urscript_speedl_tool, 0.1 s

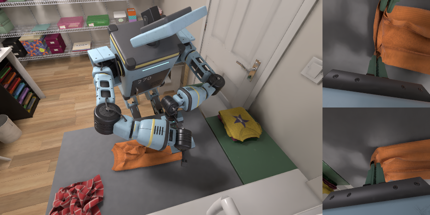R 109 727 382, 9 95 29, -96 16 -21, 3. L 77 729 502, 17 98 -6, -97 15 -20, 4. Base. Camera 1553, 0 73 69, 100 0 0

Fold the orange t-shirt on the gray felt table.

speedl(in_tool([-0.004, 0.037, -0.030, 0.30, -0.03, -0.07]), a=5) # right
rq_move(254) # right
speedl(in_tool([0.005, 0.038, -0.023, 0.34, 0.00, 0.03]), a=5) # left
rq_move(252) # left
set_base([0.000, 0.000, 0.00])
